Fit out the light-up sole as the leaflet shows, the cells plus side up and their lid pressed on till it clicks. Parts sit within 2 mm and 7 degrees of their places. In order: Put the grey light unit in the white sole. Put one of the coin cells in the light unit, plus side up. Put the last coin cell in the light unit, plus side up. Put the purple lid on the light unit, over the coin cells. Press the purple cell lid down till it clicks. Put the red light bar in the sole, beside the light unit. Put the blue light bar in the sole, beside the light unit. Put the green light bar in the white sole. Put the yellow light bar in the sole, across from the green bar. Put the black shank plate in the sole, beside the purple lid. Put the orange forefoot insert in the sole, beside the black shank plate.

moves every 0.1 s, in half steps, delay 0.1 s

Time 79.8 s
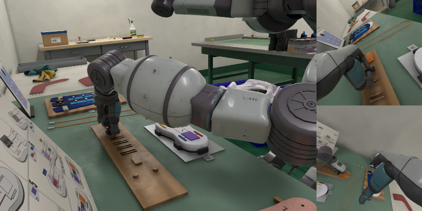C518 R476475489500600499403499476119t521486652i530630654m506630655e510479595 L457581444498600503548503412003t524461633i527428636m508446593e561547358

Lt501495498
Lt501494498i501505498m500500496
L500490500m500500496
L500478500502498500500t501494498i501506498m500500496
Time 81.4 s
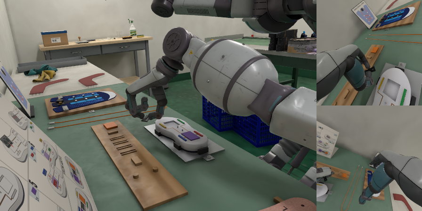C518 R476475489500600499403500476119t521486652i530630654m506630655e510480595 L488570436495600502598505483004t524461633i527428636m509444579e583551343

L570502484499448498500e513520507
L568506484499448498500e507522512
L565508485499448498500e503526519
L563512487499450498500e500530525
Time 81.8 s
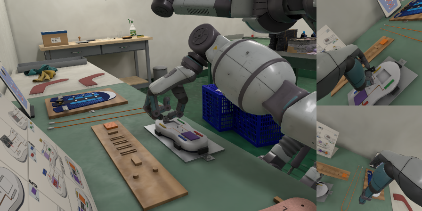C518 R476475489500600499403500476119t521486652i530630654m506630655e510480595 L503570433495600502597505522004t524461633i527428636m509444579e588556344

L550514490497458497500e496526524
L534516494497470497500
L517516498499484498500
L506520500
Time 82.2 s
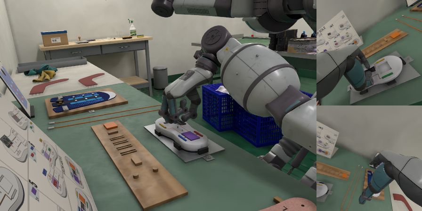C518 R476475489500600499403499476119t521486652i530630654m506630655e510479595 L512573430495600500588505547004t524461633i527428636m509444579e589561348

L500512500499500498500
L498504500
hold
hold
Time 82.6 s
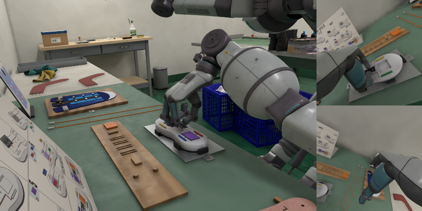C518 R476475489500600499403500476119t521486652i530630654m506630655e510479595 L512575430496600500588504548004t524461633i527428636m509444579e589562348

L498504500499498498500
L496508499
L496510499
L498508500
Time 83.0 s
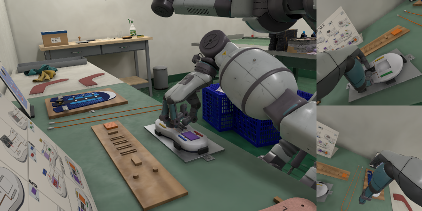C518 R476475489500600499403499476119t521486652i530630654m506630655e510479595 L512576430497600499587503549004t524461633i527428636m509444579e589563349

L500508500
L500508500
L500506500
hold
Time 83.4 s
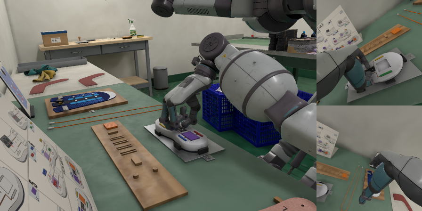C518 R476475489500600499403499476119t521486652i530630654m506630655e510479595 L512577430497600499587503549004t524461633i527428636m509444579e590563349

hold
Lt501495498i501504498
L500500500500498500500t500498499i500501499
Lt500501500i500499500
L500498500
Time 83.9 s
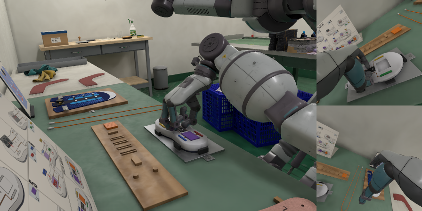C518 R476475489500600499403500476119t521486652i530630654m506630655e510479595 L512578430497600499587503550004t524460633i527428636m509444579e590563349

L500488500t500502500i500499500
L498478501t500503500i499494500m500501505
L484476508t500506500i499491500m500502509
L467478517t500509502i499490500m500502509
